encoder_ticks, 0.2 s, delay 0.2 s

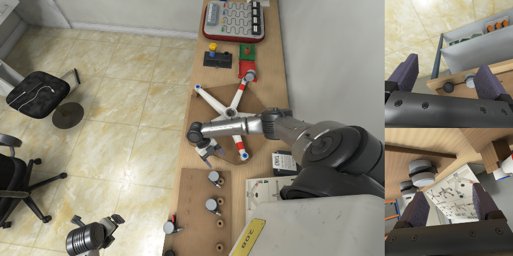R joints 12 38 -49 84 66 -104 49, 241 -282 114, -74 7 -67, -22 -96 15, 74. L joints 7 26 -31 101 26 -94 33, 393 217 168, 0 0 -100, 0 -100 0, 94. Torso joints 627. Base. Head -52 66. Camera 197 -47 953, 25 -32 -91, -79 -62 0
2182,2478,1485,3000,2804,865,2610,74,2132,2341,1695,3202,2342,980,2422,94,627,0,0,2048,1457,2799

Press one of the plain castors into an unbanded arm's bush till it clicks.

2212,2417,1424,2940,2887,872,2550,74,2132,2340,1695,3203,2342,979,2422,94,626,0,0,2048,1457,2799
